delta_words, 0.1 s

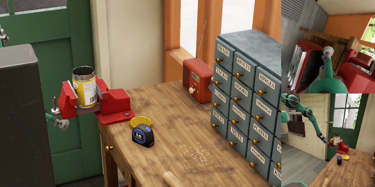R -300 886 1412, 59 69 41, 39 -69 60, 40. Camera 1706, -1 47 88, 100 2 0

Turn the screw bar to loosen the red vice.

R right 10 down 10 near 32 tipnear 3 cw 1 tipright 3
